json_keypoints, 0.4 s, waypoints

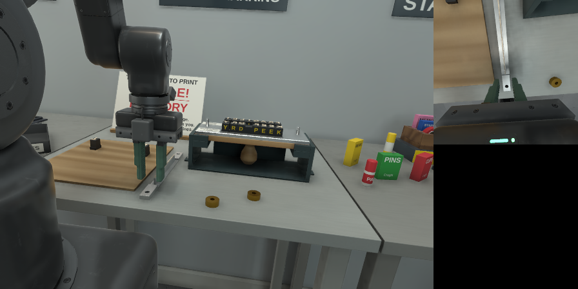R 377 -46 32, 0 0 -100, -3 -100 0, 27. Base. Camera -85 -207 251, 95 8 -31, 10 -99 6
{"arm": {"points": [377.6, -45.4, 151.7, 378.1, -22.2, 31.7, 376.6, -69.4, 31.8]}, "base": [0.0, 0.0, 0.000]}

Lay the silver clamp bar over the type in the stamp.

{"arm": {"points": [379.2, -47.0, 128.0, 379.9, -22.8, 8.1, 378.3, -70.0, 7.8]}}
